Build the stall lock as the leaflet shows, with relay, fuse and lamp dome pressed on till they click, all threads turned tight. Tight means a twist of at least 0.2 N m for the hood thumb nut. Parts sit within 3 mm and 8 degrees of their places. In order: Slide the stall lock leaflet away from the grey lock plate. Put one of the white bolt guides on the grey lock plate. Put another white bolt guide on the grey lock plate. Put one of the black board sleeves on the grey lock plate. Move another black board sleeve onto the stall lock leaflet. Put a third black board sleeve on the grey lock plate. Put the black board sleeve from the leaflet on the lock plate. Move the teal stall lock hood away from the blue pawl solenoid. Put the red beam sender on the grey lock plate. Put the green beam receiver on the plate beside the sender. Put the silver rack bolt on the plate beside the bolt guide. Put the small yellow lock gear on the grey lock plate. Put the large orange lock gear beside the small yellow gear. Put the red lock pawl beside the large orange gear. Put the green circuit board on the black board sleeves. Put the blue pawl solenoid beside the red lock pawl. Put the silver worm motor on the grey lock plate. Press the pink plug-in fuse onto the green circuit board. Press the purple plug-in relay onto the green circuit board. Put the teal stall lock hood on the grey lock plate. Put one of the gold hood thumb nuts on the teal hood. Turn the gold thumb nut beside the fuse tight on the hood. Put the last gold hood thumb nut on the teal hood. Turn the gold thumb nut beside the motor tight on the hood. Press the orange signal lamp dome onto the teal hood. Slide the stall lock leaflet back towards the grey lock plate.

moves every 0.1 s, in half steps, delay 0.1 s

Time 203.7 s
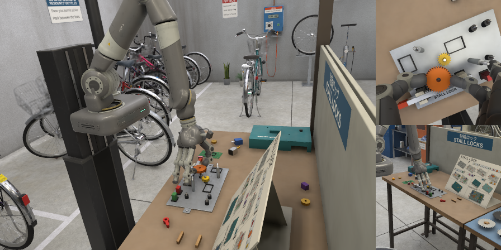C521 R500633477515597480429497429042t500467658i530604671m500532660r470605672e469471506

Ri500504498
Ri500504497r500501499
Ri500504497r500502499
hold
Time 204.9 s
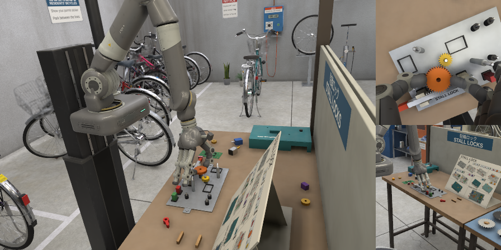C521 R500635477515597481429497430042t500467658i530611667m500532660r470607671e470472504

R500512500
hold
R500502500
hold
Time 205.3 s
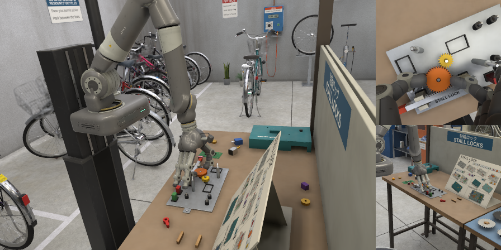C521 R500637477515597481429497430042t500467658i530611667m500532660r470607671e472473502

hold
Rt500502500i500502499m500497499
Rt500499500i500499500m500499500
Rt500498500i500499500m500502500
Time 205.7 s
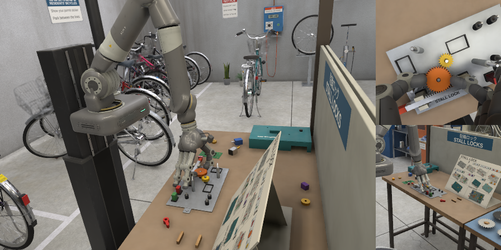C521 R500637477515597481429497430043t500467658i530612667m500532660r470607671e472473502

Rt500497499m500503500
Rt500496501m500504503
Rt500497502i500506497m500502502r500506495
Ri500507495m500501501r500511491
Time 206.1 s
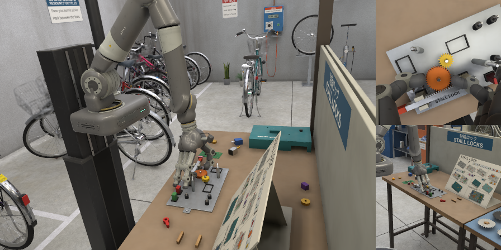C521 R500637477515597481429498430048t500464658i530611667m500535661r470607671e472473502

Rt500499501i500508494
R499494498i500505496
R500488500i500504497r500509493
R498472501504500502500i500503498r500509493
